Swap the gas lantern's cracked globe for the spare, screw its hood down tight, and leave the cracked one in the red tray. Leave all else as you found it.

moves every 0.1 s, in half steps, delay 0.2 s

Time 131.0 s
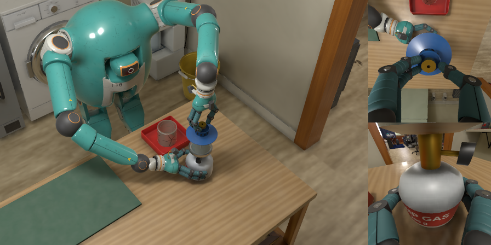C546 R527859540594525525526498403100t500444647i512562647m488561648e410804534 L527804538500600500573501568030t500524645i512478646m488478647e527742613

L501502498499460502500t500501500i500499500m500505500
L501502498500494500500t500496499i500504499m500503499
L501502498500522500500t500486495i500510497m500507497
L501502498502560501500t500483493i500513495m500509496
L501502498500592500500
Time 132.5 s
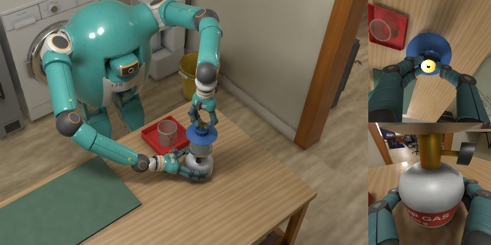C546 R527859540594525525526498403100t500444647i512562647m488561648e410804534 L527804538500600499575500434017t500517645i512482646m488483646e530747613

L500502500500610500500
L500502500500610500500t500484494i500513496m500510497
L500502500501608498500t500482493i500515495m500512496
L500502500500610500500t500480491i500516494m500513495
L500502500500610500500t500479490i500517493m500514494
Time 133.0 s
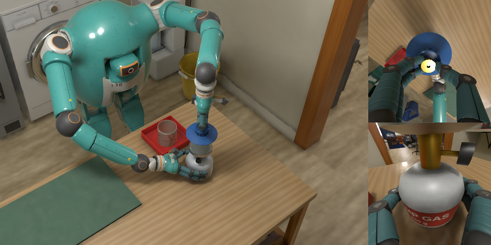C546 R527859540594525525526498403100t500444647i512562647m488561648e410804534 L526804538500600499493499400017t500517645i512482646m488484646e531749613

L503502499500610500500t500482492i500515494m500512495
L503502499500610500500t500484493i500514495m500510496
L502502501500608500500t500486494i500512496m500509497e503500502
L503502499500610500500t500484493i500513495m500510496
L503502499501610498500t500481492i500515495m500512496
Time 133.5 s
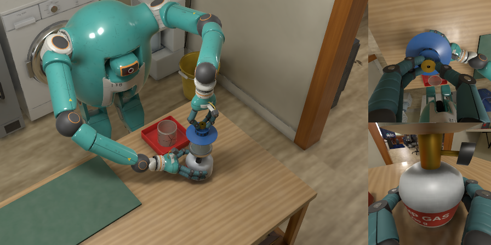C546 R527859540594525525526498403100t500444647i512562647m488561648e410804534 L526804538499600499411499455017t500517645i512483646m488484646e533752613

L503502499500608500500t500479490i500517493m500514495
L501502498500608500500
L503502499500608500500
L501502498500610500500t500484493i500512495m500510496
L502502497500610500500t500495498i500504499m500503499
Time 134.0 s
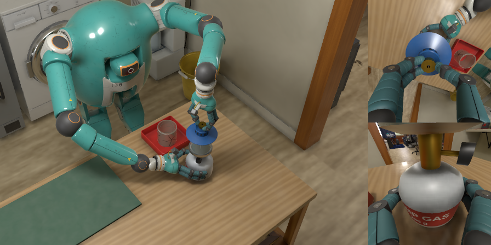C546 R527859540594525525526498403100t500444647i512562647m488561648e410804534 L526804539499600499420500561017t500517645i512483646m488484646e534754613

L501502498500602500500t500501500i500499500m500499500
L501502498500562500500t500502500i500498500m500498500
L501504498500522500500t500503500i500497500m500497500
Lt500504500i500496500m500496500
Lt500509500i500491500m500490500
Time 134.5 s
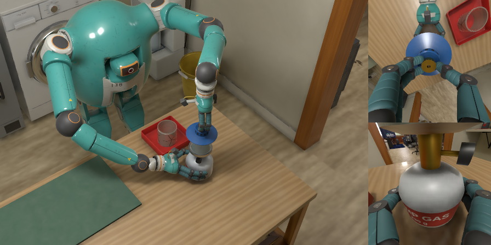C546 R527859540594525525526498403100t500444647i512562647m488561648e410804534 L527804539499600499487501599021t500520645i512481646m488482646e535756613

Lt500509500i500493500m500492500
Lt500505500i500494500
L501500498500490500500
L499500497500452500500i500498500
L498500499502412501500
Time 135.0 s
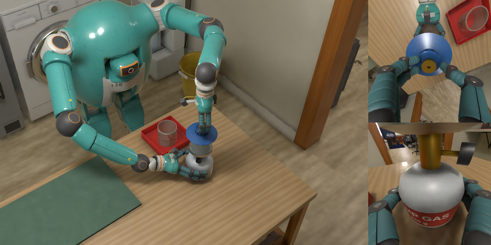C546 R527859540594525525526498403100t500444647i512562647m488561648e410804534 L526805539499600499487501599039t500529645i512473646m488473646e535756613

L498500499502394501500i500501500e494488501
L501500498500390500500i500501500
L501500498500390500500
L501500498500390500500
L501502498500392500500
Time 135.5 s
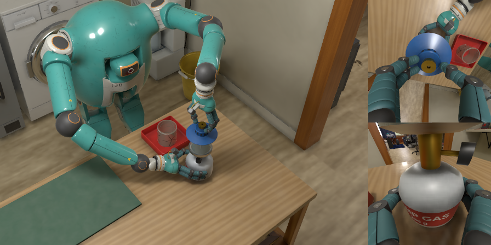C546 R527859540594525525526498403100t500444647i512562647m488561648e410805534 L526804538499600500423500564039t500529645i512472646m488473646e534754613

L502502497500390500500
L502502497500392500500
L499500497500392500500e492486502
L501500498500390500500
L501500498500390500500
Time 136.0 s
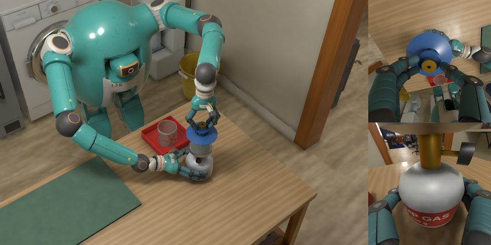C546 R527859540594525525526498403100t500444647i512562647m488561648e410805534 L526805538499600500409499459039t500529645i512472646m488473646e533752613

L504504498500392500500
L504500498498392499500
L501500498500390500500
L501500498499392502500
L503500499500392500500e492486502
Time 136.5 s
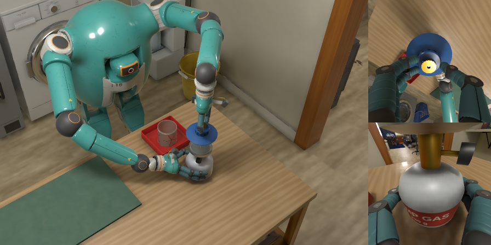C546 R527859540594525525526498403100t500444647i512562647m488561648e410804534 L526804538500600499489499401039t500529645i512472646m488473646e531750613

L503500499500390500500t500497500i500503500m500503500
L503500499500390500500t500493498i500505499m500504499
L502502501500390500500t500498500i500503500m500502500
L500500500500392500500t500493498i500506499m500505499
L500500500499390502500t500486496i500511497m500511498
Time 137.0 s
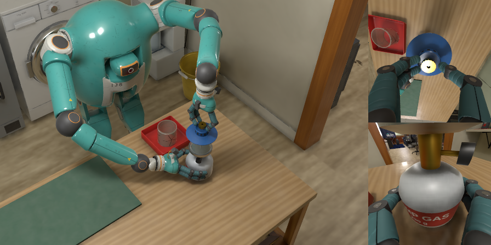C546 R527859540594525525526498403100t500444647i512562647m488561648e410804535 L527804538500600500572500431034t500526645i512475646m488475646e530747613

L503502499499390502500t500498500i500502500m500501500
L502502501500392500500t500506502i500495501m500496501e488484499
L500500500500392500500t500509503i500493502m500494502
L500500500500392500500t500498501i500497501m500503501
L500498500499390502500t500490501m500511501
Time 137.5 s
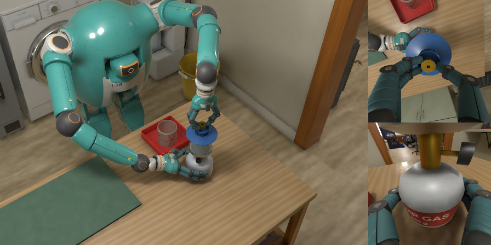C546 R527859540594525525526498403100t500444647i512562647m488561648e410804534 L527804539500600500594500535028t500523645i512478646m488477646e528743613

L500500500499398502500t500498500i500501500m500501500
L501500498500428500500t500487495i500514497m500510497
L501502498500460500500t500477488i500522493m500517492
L500502500500484500500t500470484i500527490m500524490
Li500524491m500521491
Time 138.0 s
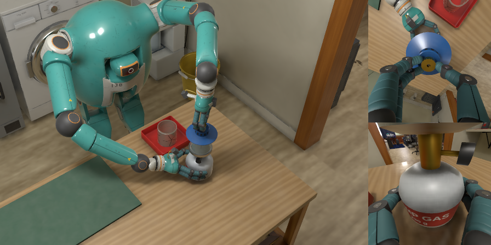C546 R527859540594525525526498403100t500444647i512562647m488561648e410804534 L527804539500600499540501592022t500519645i512479646m488482646e525740613

L501500498502500501500
Li500523490
L498500499500500500500
Ri500479501m500475501
hold
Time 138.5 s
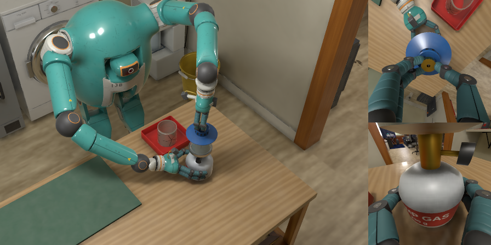C546 R527859540594525525526498403100t500444647i512562647m488561648e410804534 L527804539499600500533500594016t500517644i512482646m488485645e525741613

L501500498500510500500
L501500498500550500500
L501500498500590500500
L501500498501606498500
L501500498501608498500
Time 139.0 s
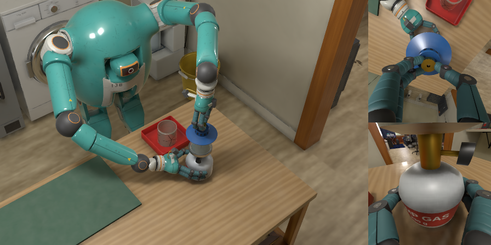C546 R527859540594525525526498403100t500444647i512562647m488561647e410804534 L527804539499600499556501583016t500517644i512482646m488485645e526741614

L501500498501610498500
L501500498500610500500e506508499
L501500498500608500500
L501500498501608498500
L500500500501608498500
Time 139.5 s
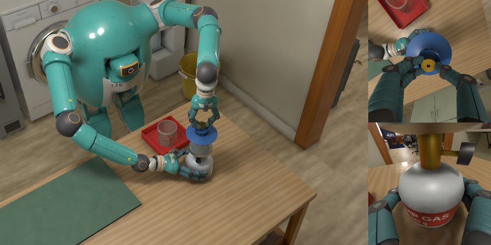C546 R527859540594525525526498403100t500444647i512562647m488561647e410804534 L527804538499600499600501496016t500516644i512482646m488485645e528744613

L500500500501608498500
L501500498500610500500
L501500498500612500500
L501500498500608500500
L501500498500606500500
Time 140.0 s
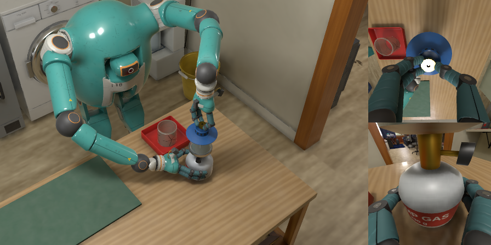C546 R527859540594525525526498403100t500444647i512562647m488561647e410804534 L526804538499600500549500413016t500516644i512482646m488485645e530748613

L501500498498596499500
L503500499498586499500e505500503
L503500499500582500500
L501500498500580500500
L501500498500568500500
